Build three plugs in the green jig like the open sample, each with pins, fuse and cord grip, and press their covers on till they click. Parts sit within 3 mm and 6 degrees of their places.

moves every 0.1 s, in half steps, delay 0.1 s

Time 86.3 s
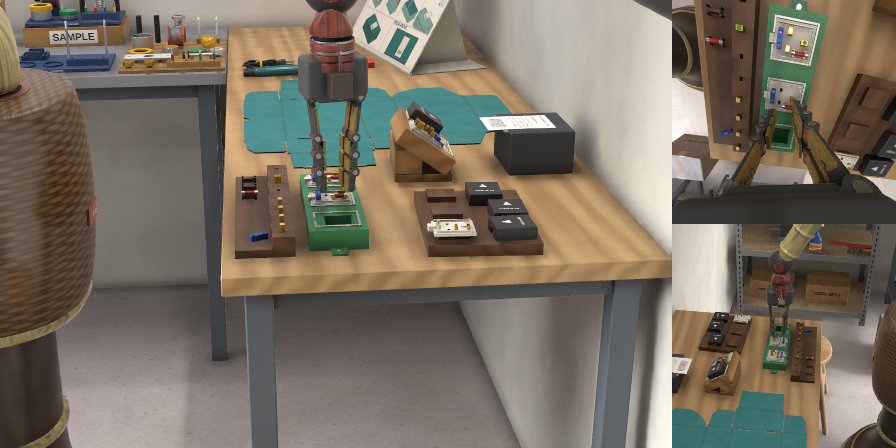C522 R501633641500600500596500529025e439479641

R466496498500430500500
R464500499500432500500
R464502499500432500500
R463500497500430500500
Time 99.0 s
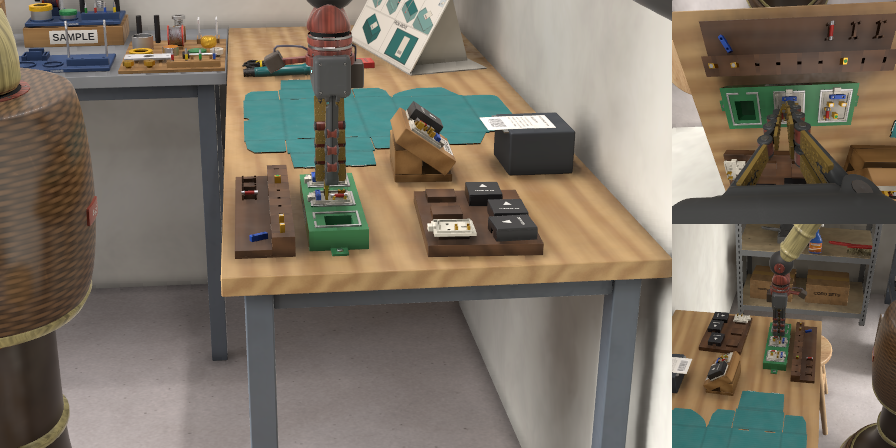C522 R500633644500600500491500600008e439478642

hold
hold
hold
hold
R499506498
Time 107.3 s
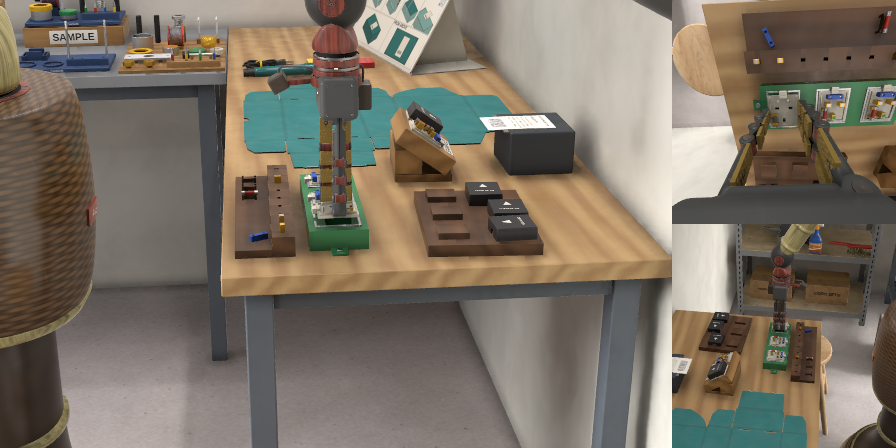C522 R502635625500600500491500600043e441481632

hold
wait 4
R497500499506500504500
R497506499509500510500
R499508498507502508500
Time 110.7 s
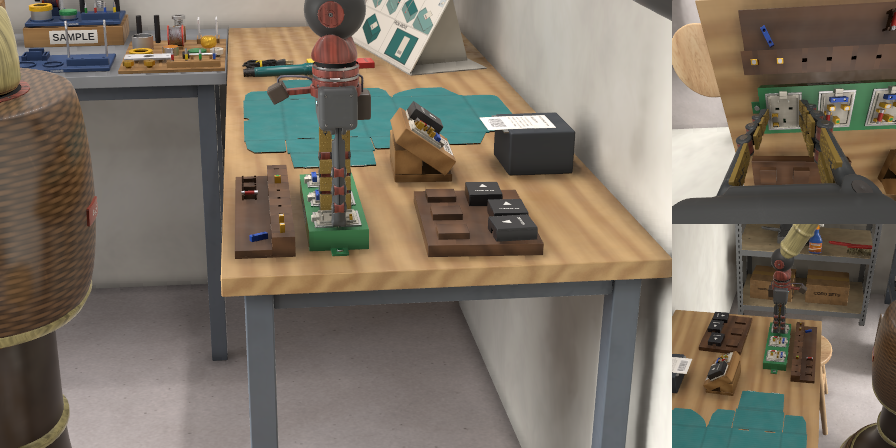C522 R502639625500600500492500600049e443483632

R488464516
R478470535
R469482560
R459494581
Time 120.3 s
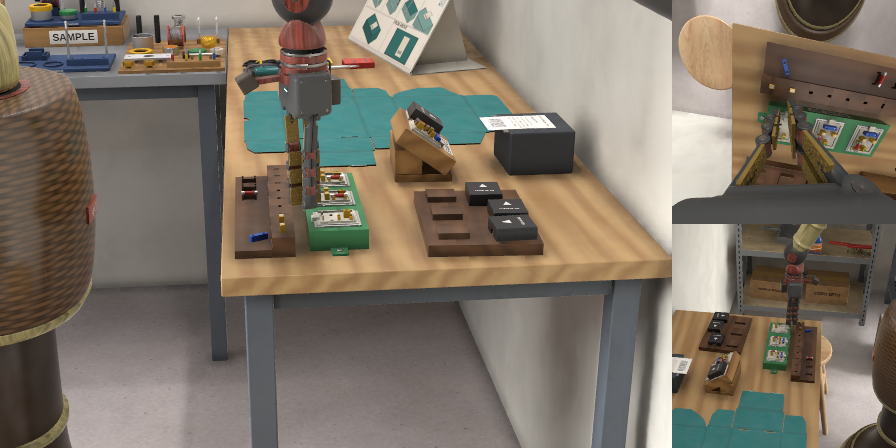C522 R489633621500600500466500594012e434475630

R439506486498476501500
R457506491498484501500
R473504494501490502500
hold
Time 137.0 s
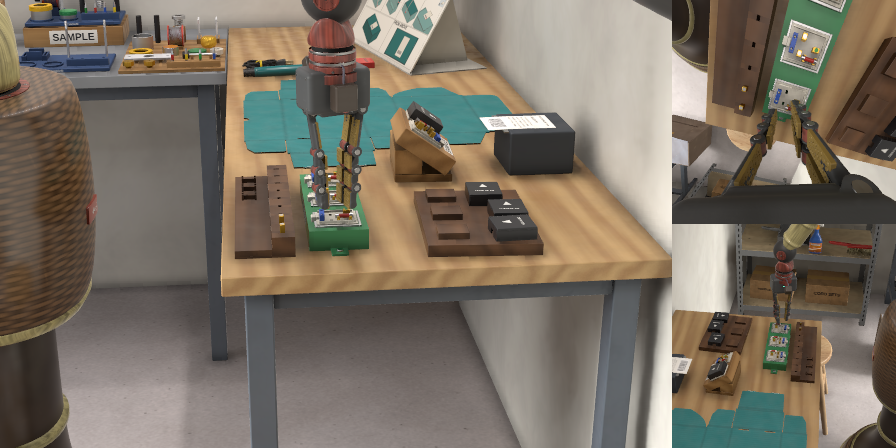C522 R500632620500600500589500546019e439479630

R464500505500430500500
R464500505500430500500
R465500503500432500500
R463500503500432500500
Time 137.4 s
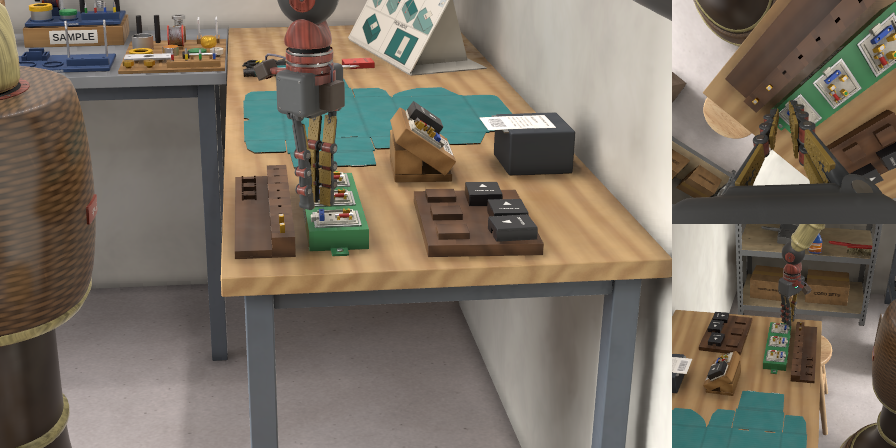C522 R493633622501600500553499585017e436477630

R464500505498432501500
R468500504498436501500
R472500503501446502500
R480500502500462500500
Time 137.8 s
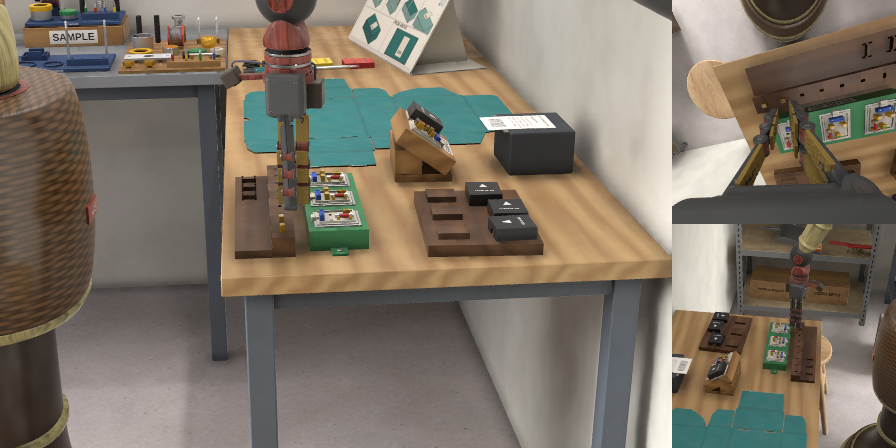C522 R486634622500600500512500599017e432475631

R488498502500476500500
hold
hold
R497498499500500500500
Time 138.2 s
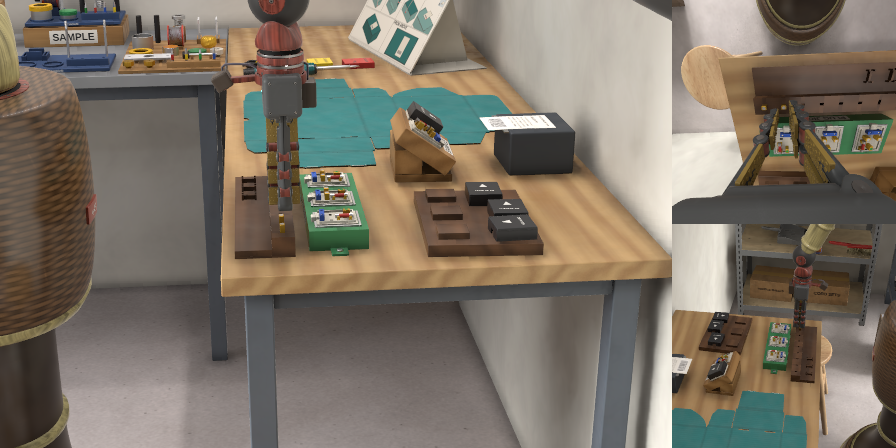C522 R483634623500600500491500600017e431474631

hold
hold
hold
R498508501
R498520501
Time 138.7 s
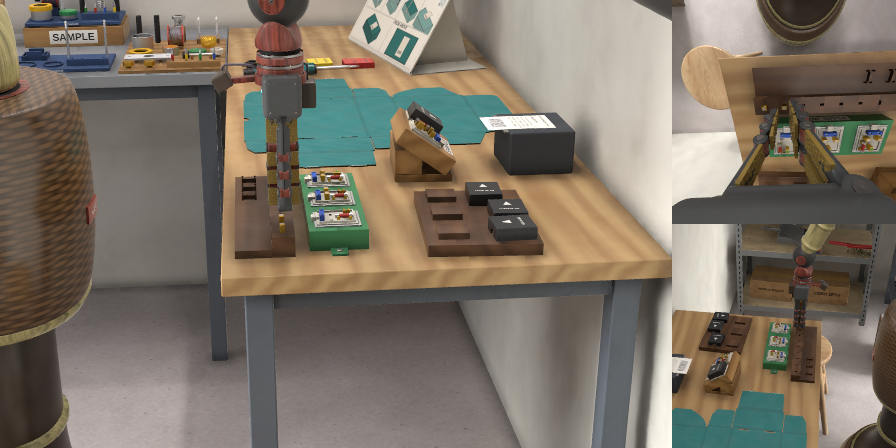C522 R483634623500600500491500600017e431474631

R498520501
R498512501
R497504499
R497500499
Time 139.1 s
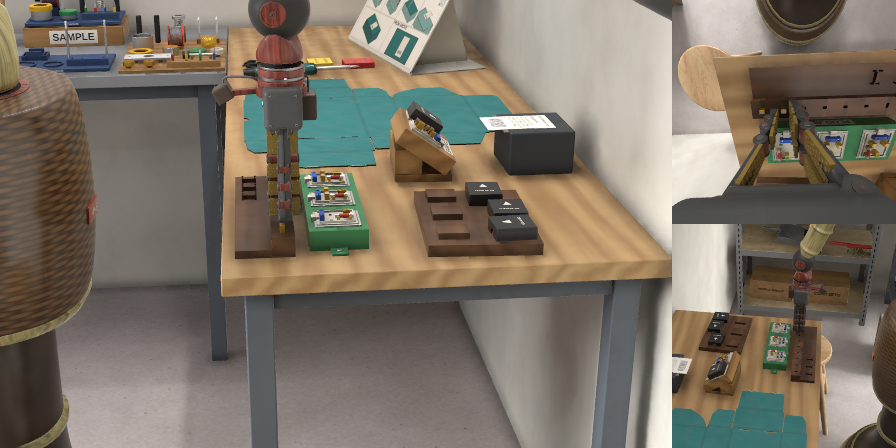C522 R483639623500600500491500600017e434477631

hold
R498498501500500500483
hold
hold
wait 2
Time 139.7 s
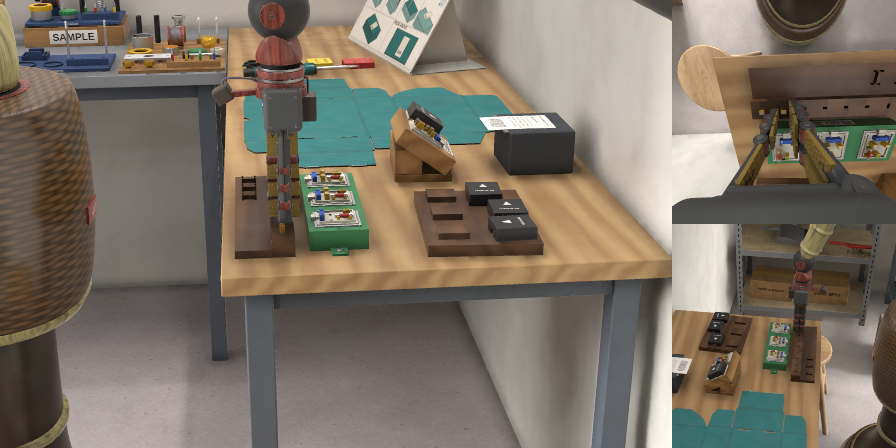C522 R483639623500600500491500600017e434477631

hold
hold
hold
hold
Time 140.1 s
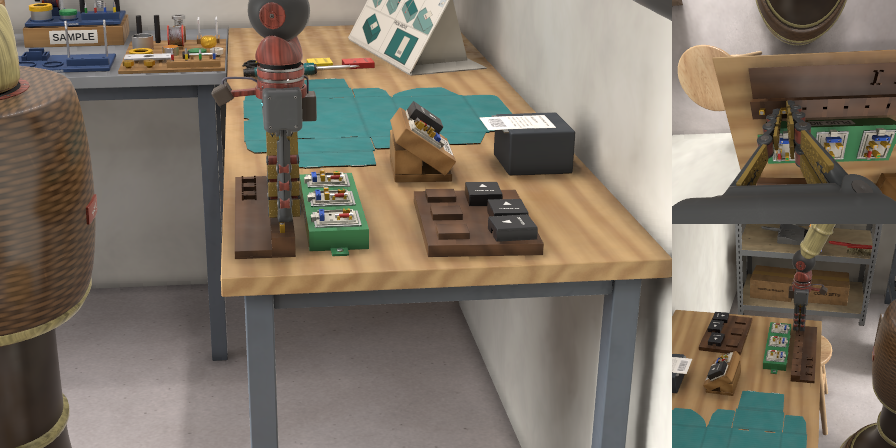C522 R483639623500600500491500600008e434477631

hold
hold
hold
R497468499
R500442500
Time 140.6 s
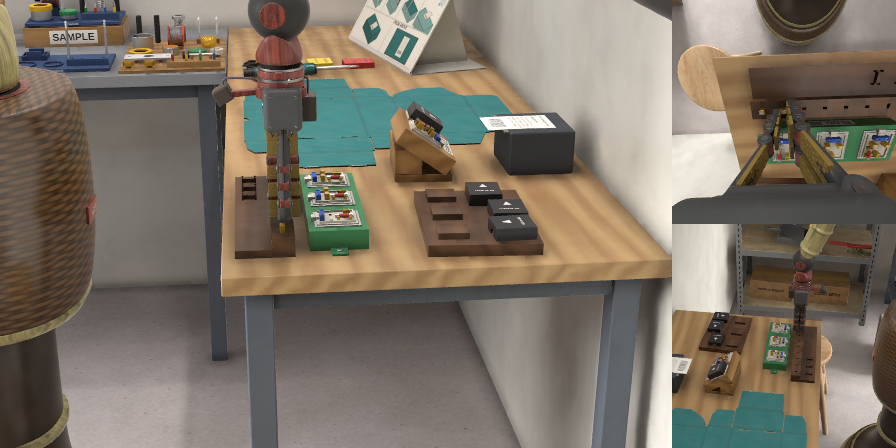C522 R483639623500600500491500600008e434477631

R511442503
R525458507
R548478512
R562494516
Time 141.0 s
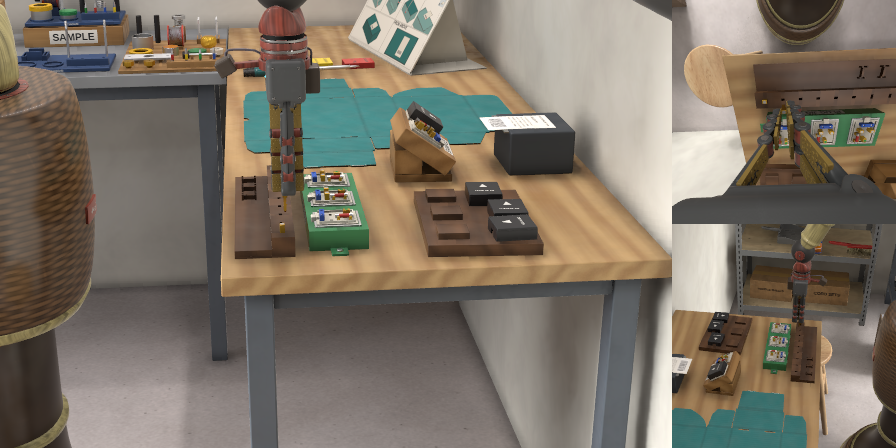C522 R486628624500600500491500600008e429472632

R555502516
R546500512
R528498508
R514500504
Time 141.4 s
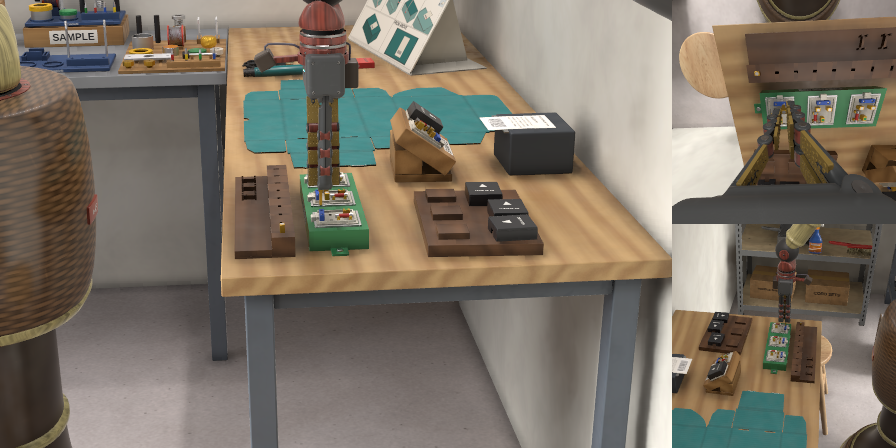C522 R498628627499600500491500600008e436475634

R506498500
hold
hold
hold
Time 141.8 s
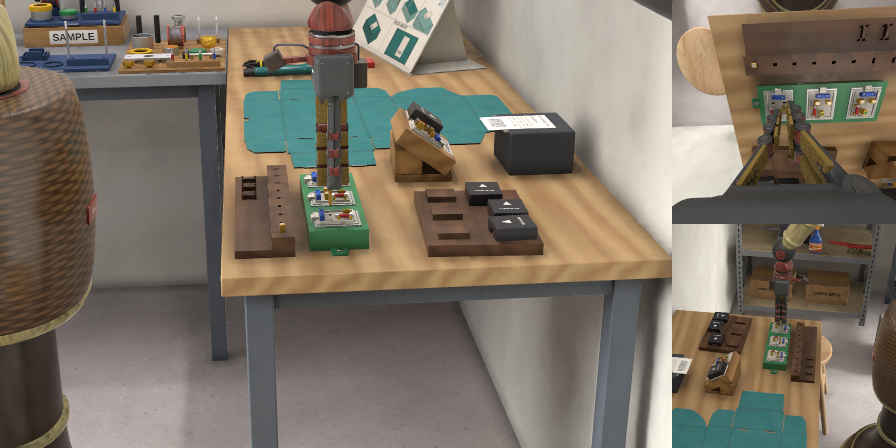C522 R501628628500600500491500600008e437476634

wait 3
R499508503
R499520503500502500500
R498522501
R498516501
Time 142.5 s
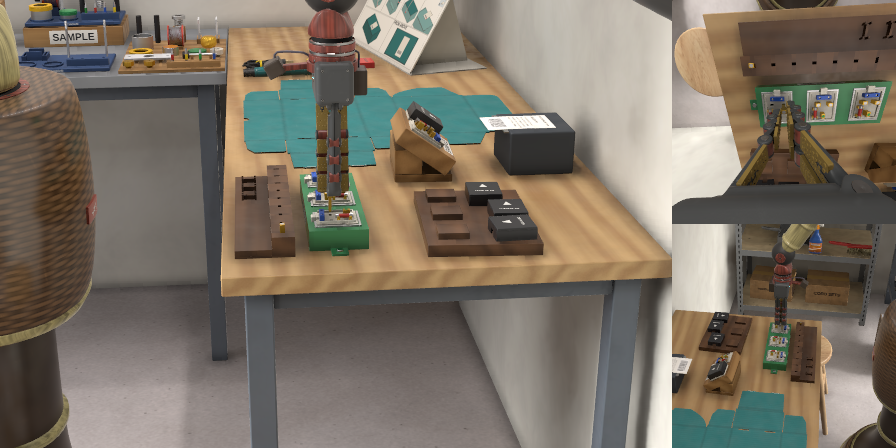C522 R501632628500600500492500600008e438478634

hold
hold
hold
R497508499
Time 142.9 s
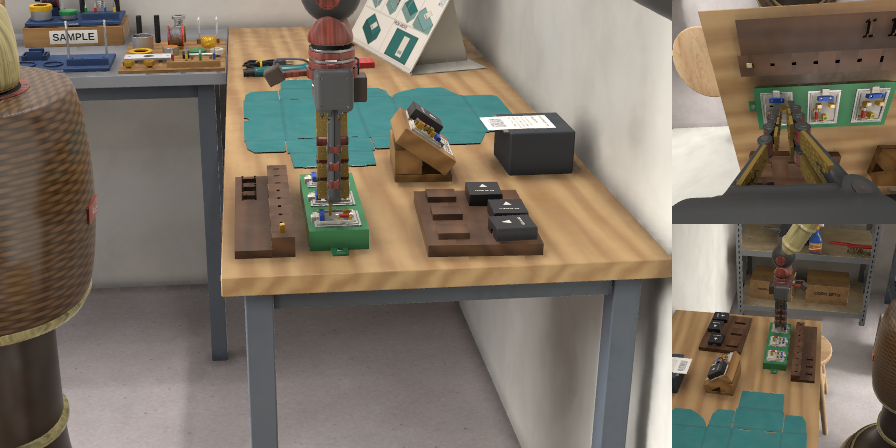C522 R501633628500600500492500600008e439479634

R497518499
R497518499
R498508501
R498502501
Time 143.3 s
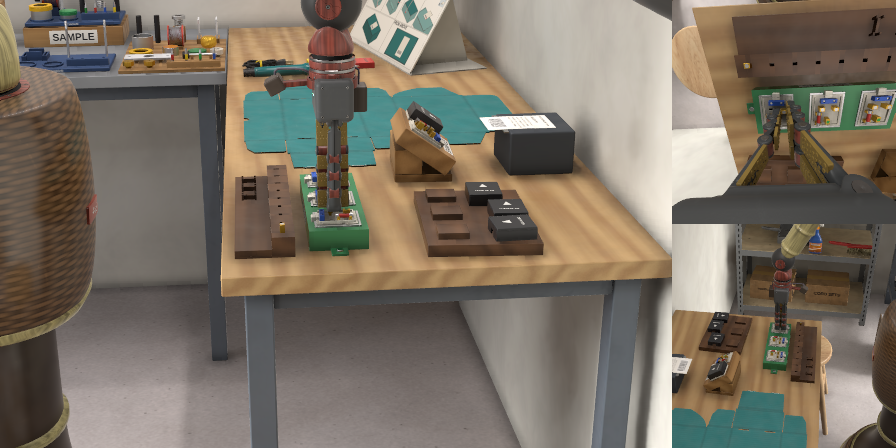C522 R501637628500600500492500600008e441481634

R498498501500500500510
R498498501500500500504
hold
hold
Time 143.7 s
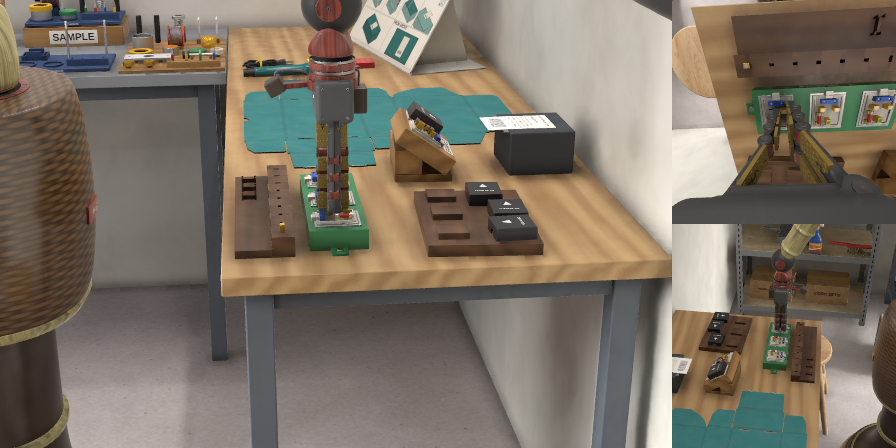C522 R501637628500600500492500600008e442482634

R497496499
hold
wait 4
R498488501
R497480497502500499505
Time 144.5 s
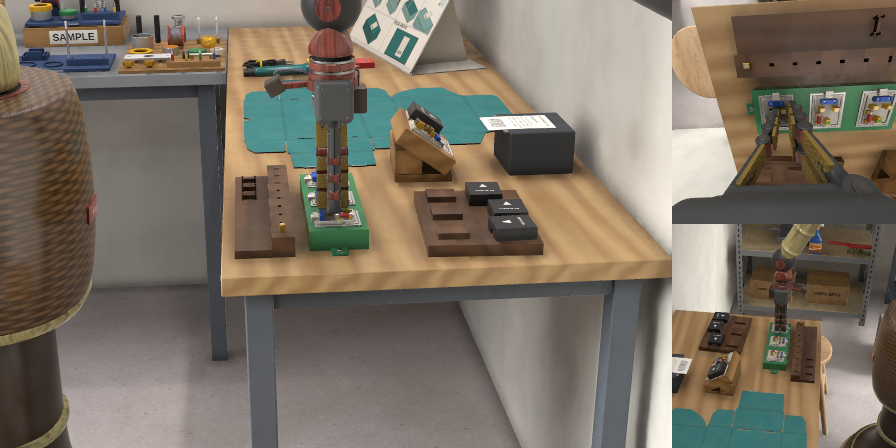C522 R500637628500600500492500600012e442482634

R486474488
R472474478500500500500
R454484462
R442498451
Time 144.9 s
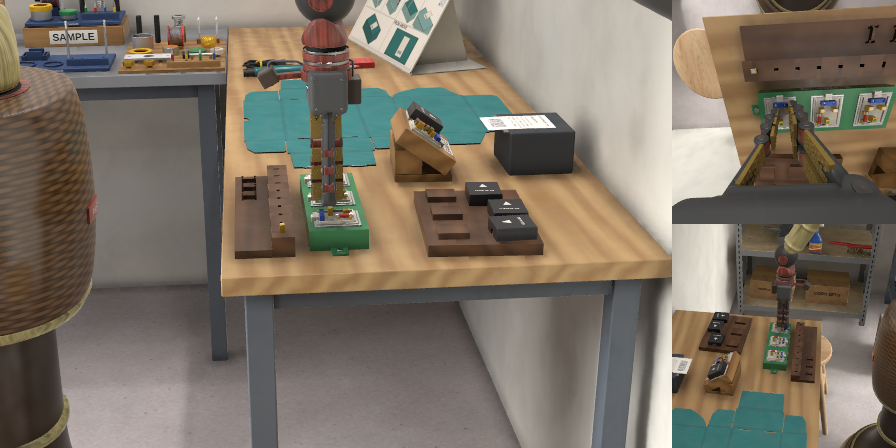C522 R498633626500600500492500600017e438478633

R445504453
R454504462
R469502476
R481500485498498501500
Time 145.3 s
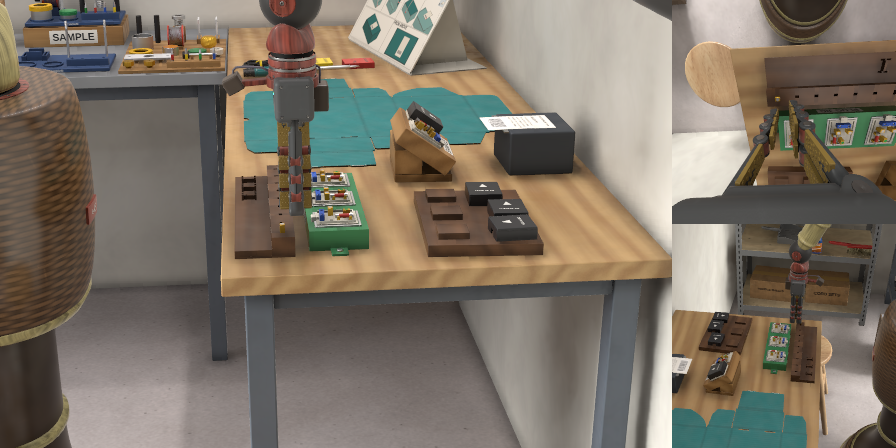C522 R487634616500600501492499600017e433476627

R489498493
hold
hold
hold
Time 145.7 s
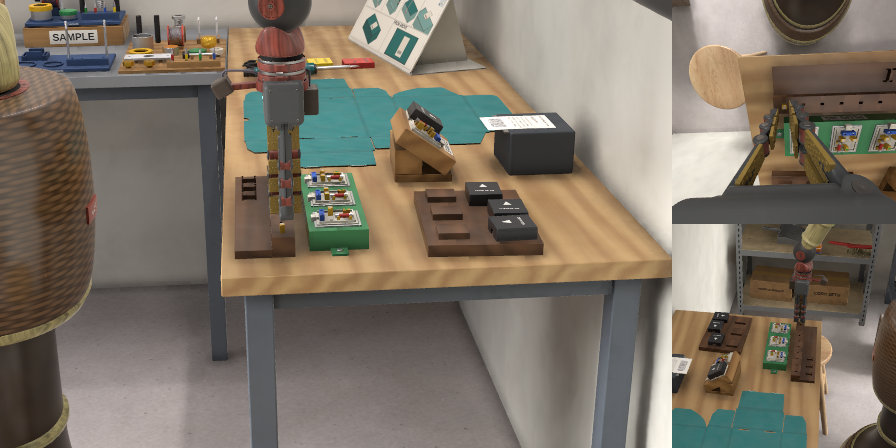C522 R484634614500600500491500600017e432475626

hold
R498508501
R498520501
R498520501
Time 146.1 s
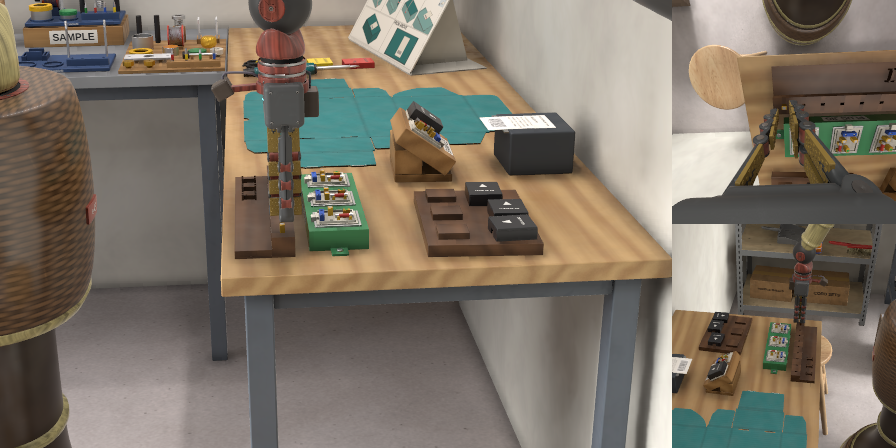C522 R484636614500600500491500600017e432476626

R500512500
R498504501
hold
hold
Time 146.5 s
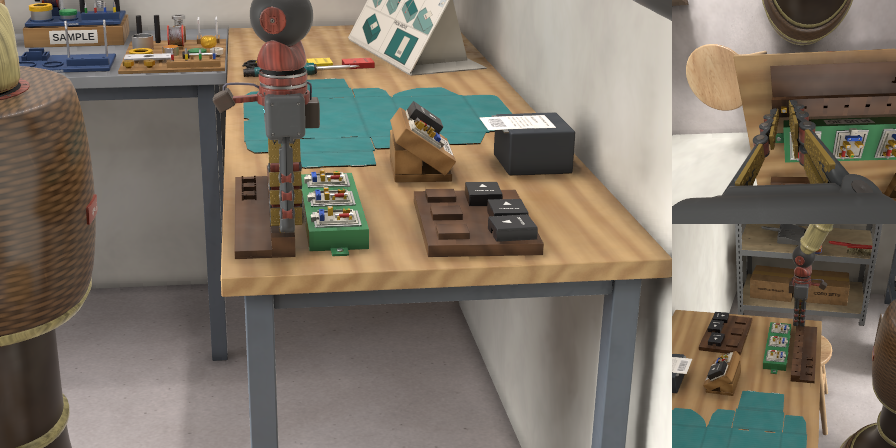C522 R484639614500600500491500600017e435478626

R498496501500502500483
hold
hold
hold
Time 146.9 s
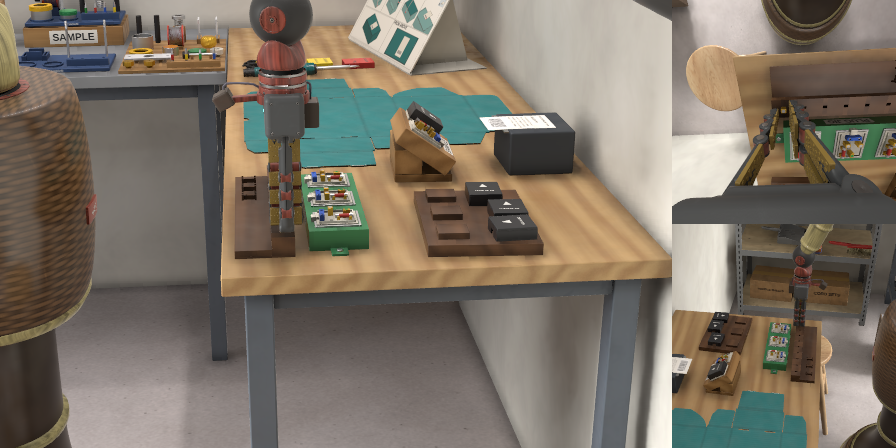C522 R484638614500600500492500600016e434478626

hold
hold
hold
hold
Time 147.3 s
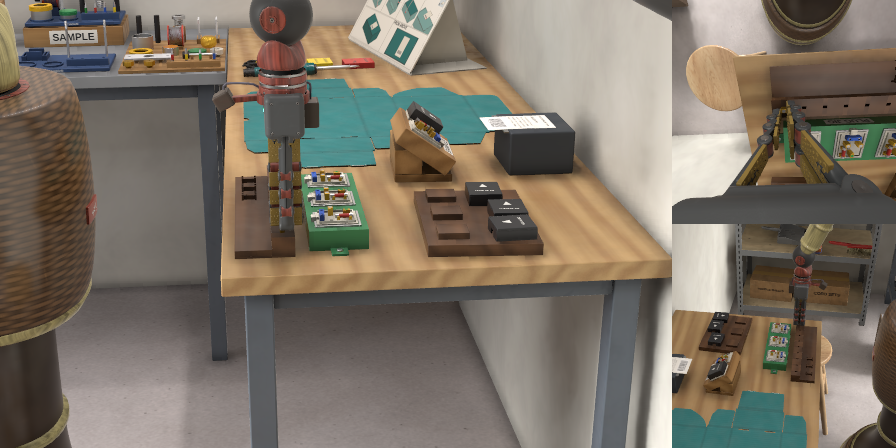C522 R484638614500600500492500600008e434478626

hold
hold
R497470499
R500444500
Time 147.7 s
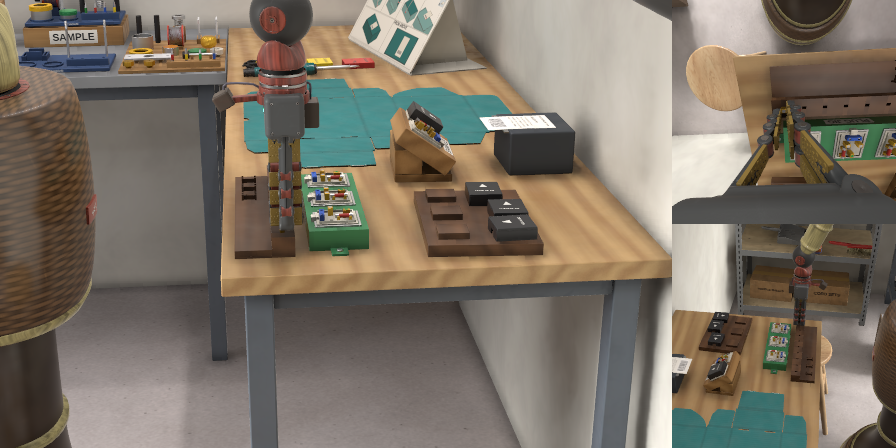C522 R484638614500600500492500600008e434478626

R513440506
R526458515
R547480523
R561494527
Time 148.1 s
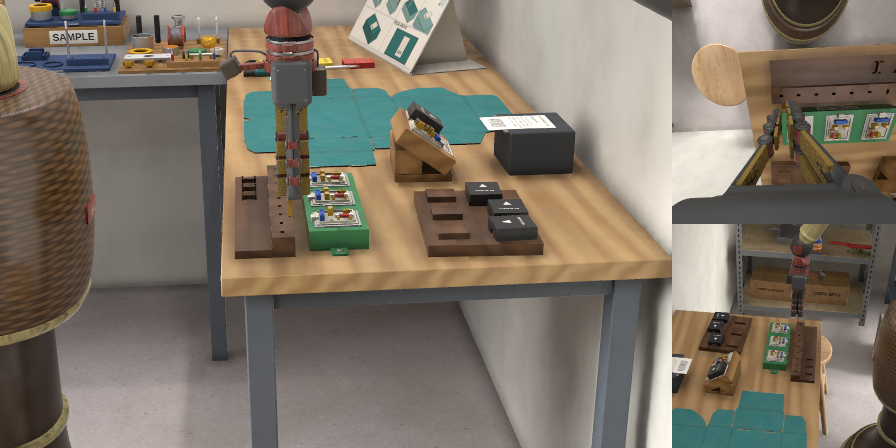C522 R487628616500600500492500600008e430472628

R557500526
R545500521
R526500515501500497500
R513498508
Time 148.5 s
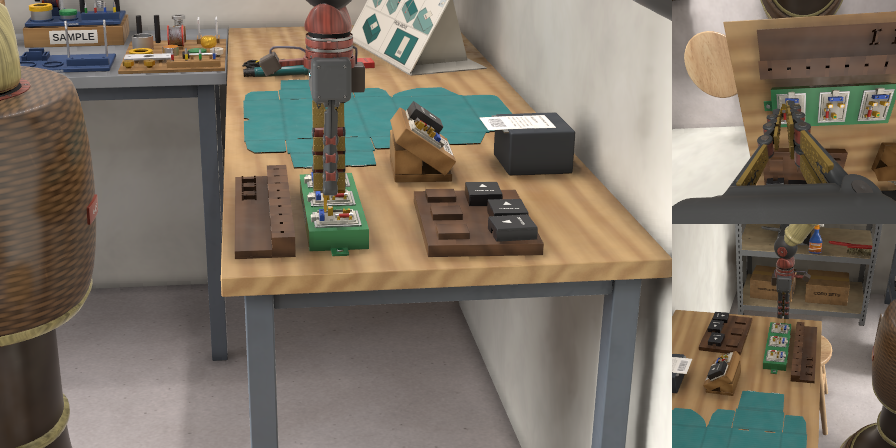C522 R500628622499600499492500600008e436476631

R506498504
hold
hold
hold
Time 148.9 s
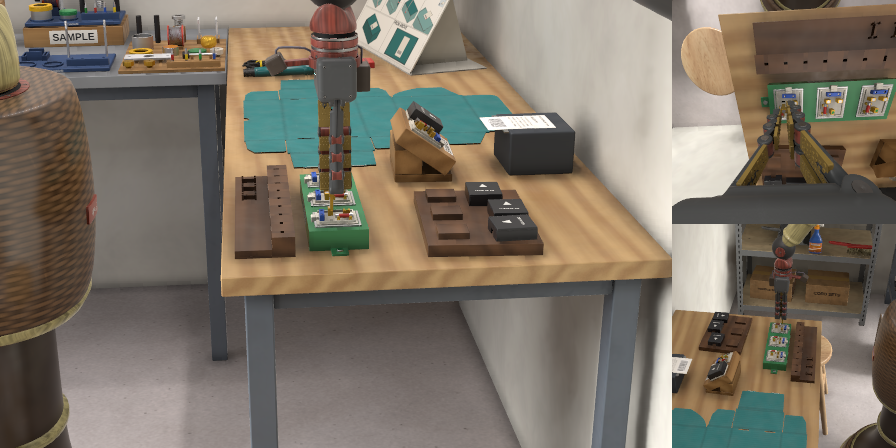C522 R501628623500600500492500600008e437477632

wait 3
R497508499
R497520499
R497522499
R497516499
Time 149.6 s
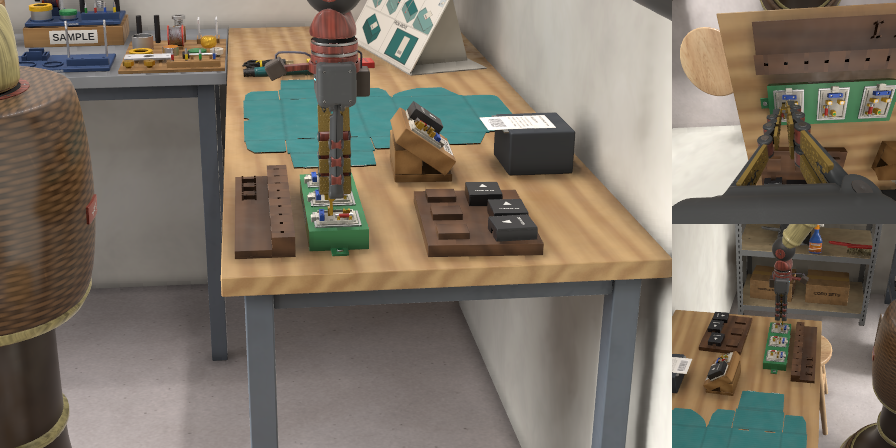C522 R501631622500600500492500600008e439478631

R496508499
hold
hold
R498506501
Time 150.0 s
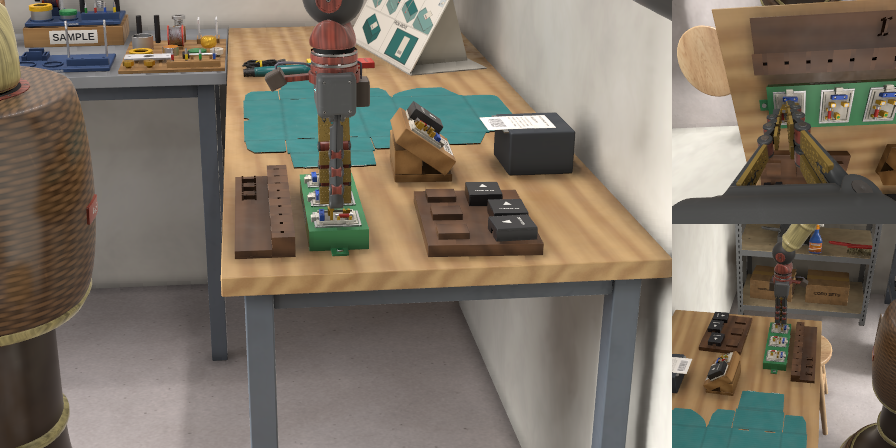C522 R501633622500600500492500600008e440480631

R497514499
R499510498
R500500500500500500510
R498496501500500500504
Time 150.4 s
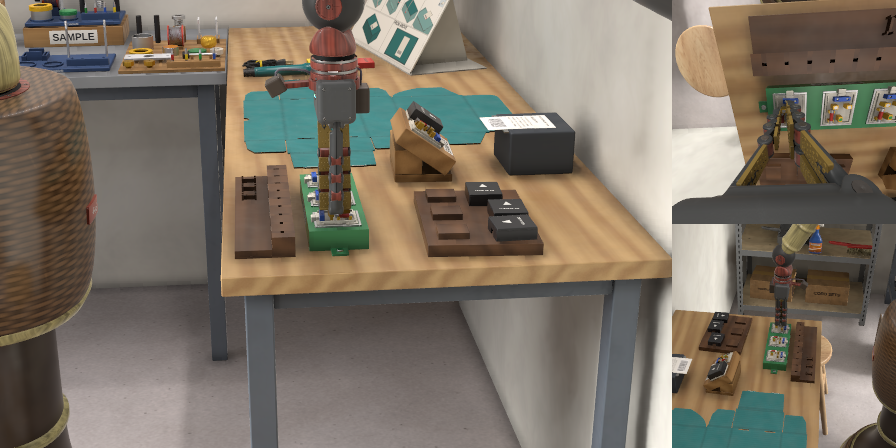C522 R501636622500600500492500600008e441481631

hold
hold
hold
hold
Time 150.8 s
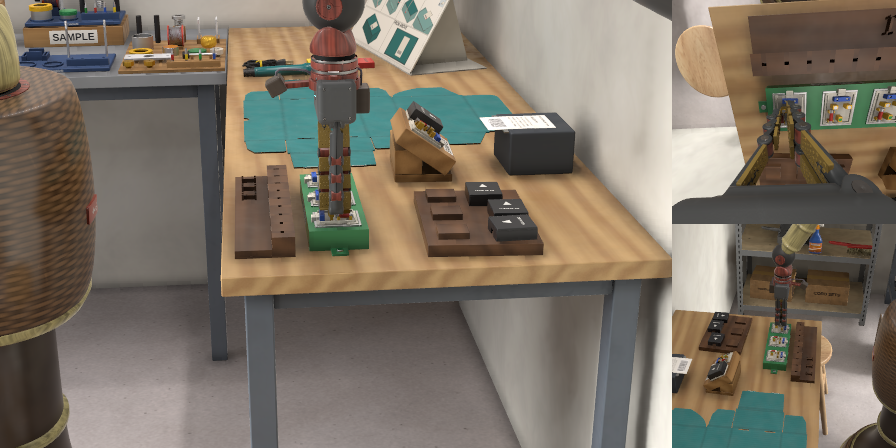C522 R501636622500600500492500600010e441481631

hold
hold
R497494499
R502490499500502500540
R515480501500516500540
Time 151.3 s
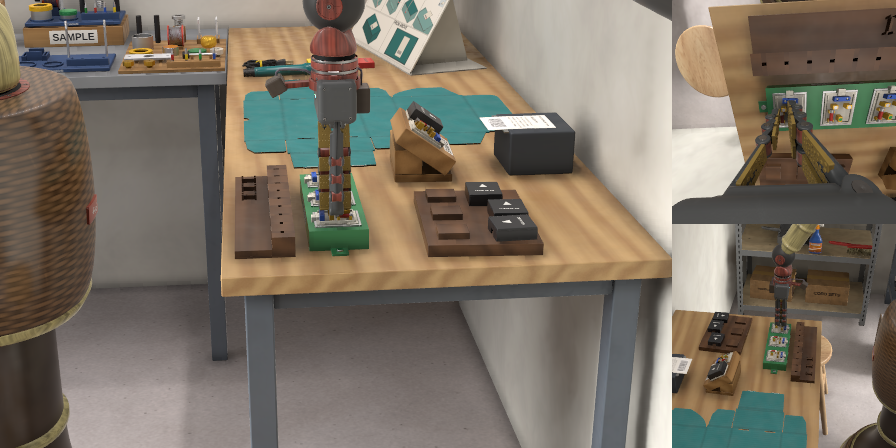C522 R501636622500600500492500600012e441481631

R532474507500532500540
R556482511500548500540
R578494515500560500540
R592500517500566500540
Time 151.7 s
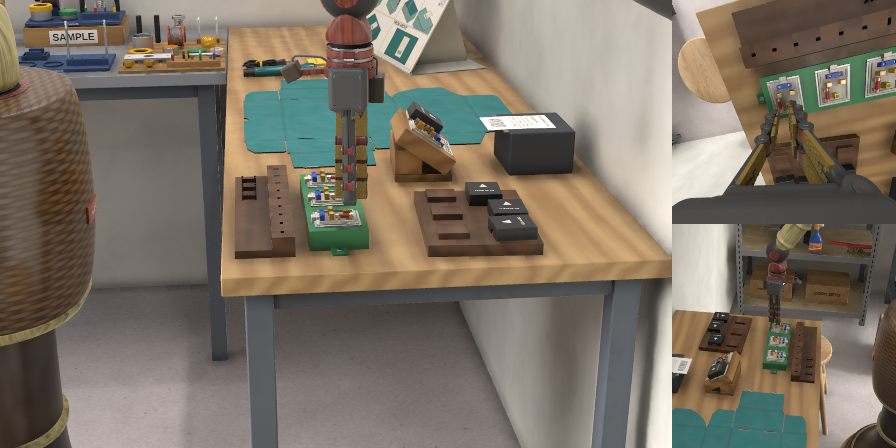C522 R509632624500600500515500599017e443482632

R596502517501570497534
R593502516501570497500
R592500517499570498500
R593500516499570498500
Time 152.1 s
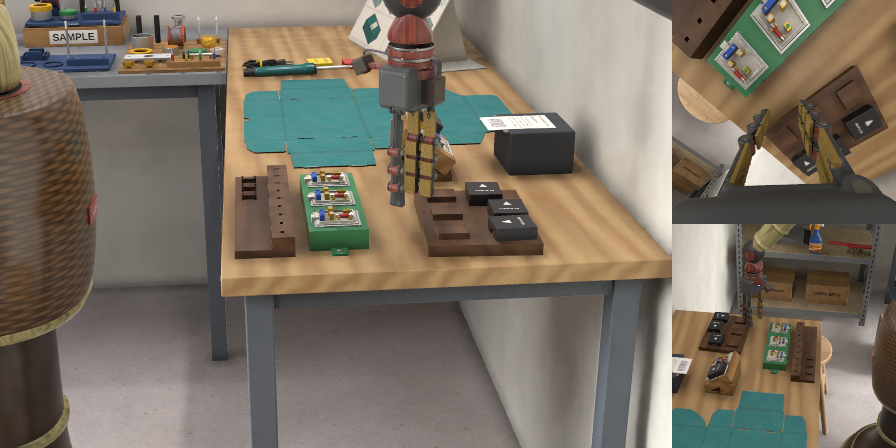C522 R530633628499600500562500579051e454492634

R593500516501570497500
R589500515501566497500
R580500514499560498500
R567500512499550498500
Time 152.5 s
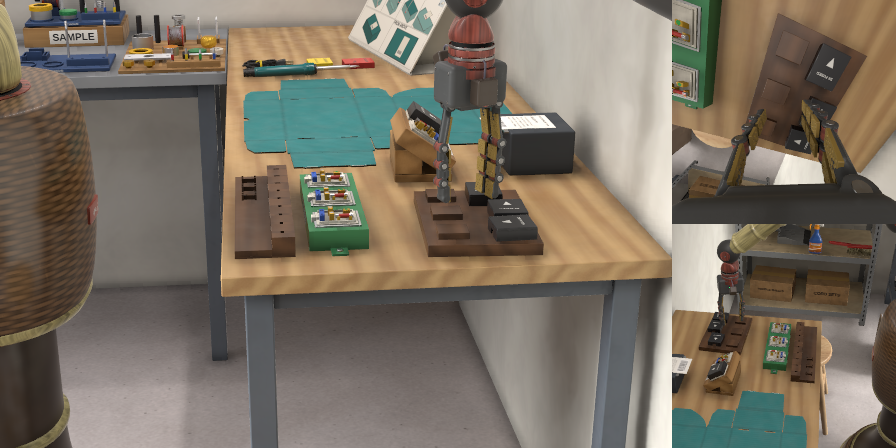C522 R550633632499600500593501537058e464505636

R551498509501540497500
R533496506501528497500
R518496503499516498500
R506498500499506498500
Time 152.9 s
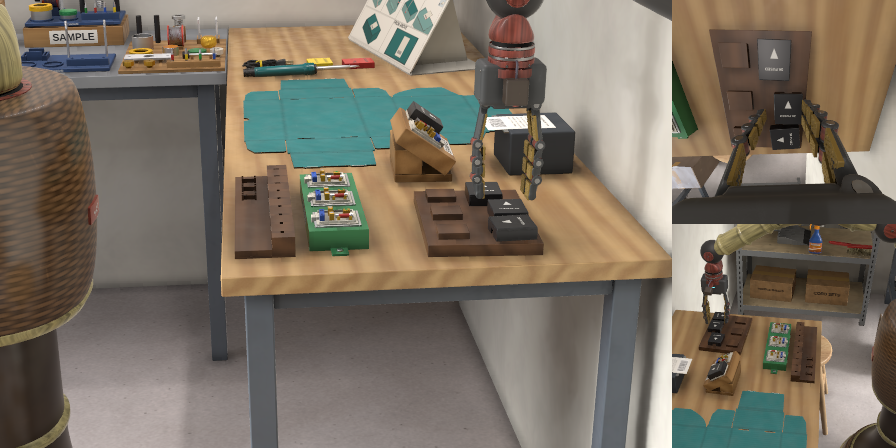C522 R562634634499600500600501508058e470515637

hold
hold
hold
hold
R499510498
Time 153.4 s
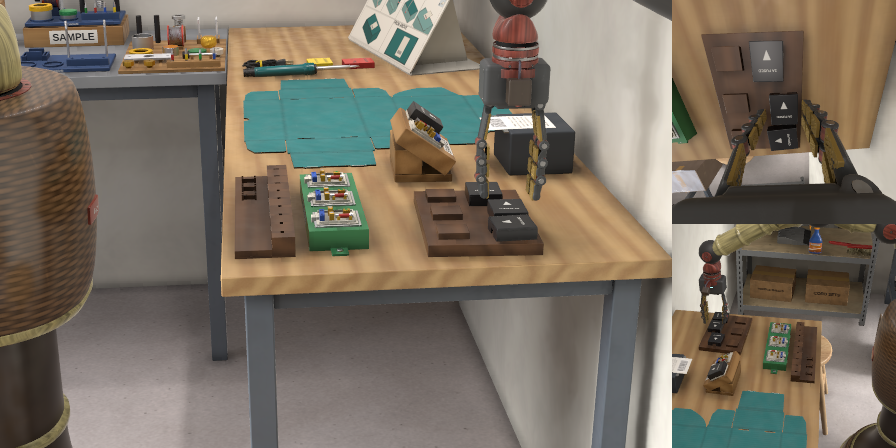C522 R564634634500600500600500504058e470516637

R499524496
R497528497
R497520497
R497508499
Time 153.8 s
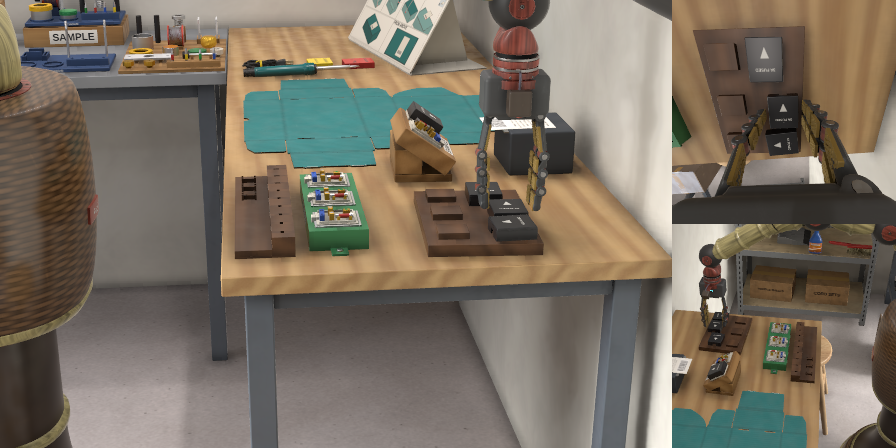C522 R564638634500600500600500504058e471519637

hold
hold
R497496499500500500460
R497496499500500500460
R497496499500500500460
